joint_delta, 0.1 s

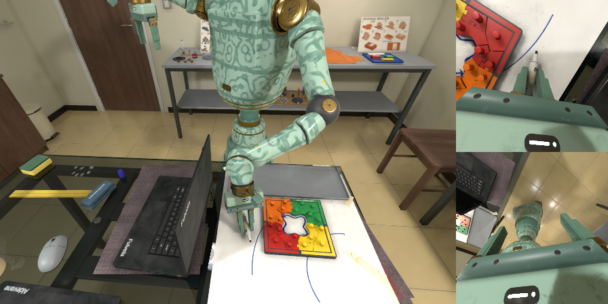R joints 121 39 -98 114 -103 110 -141, 387 -144 1207, 0 0 -100, 0 -100 0, 110. L joints 26 44 -42 78 49 -84 114, 452 443 780, 19 35 -92, 88 -48 0, 20. Torso joints 408. Base. Camera 734 708 1390, -49 -60 -63, -76 65 -3

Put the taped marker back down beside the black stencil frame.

R499500500499500500499500 L498489498477487526488487 B500500500
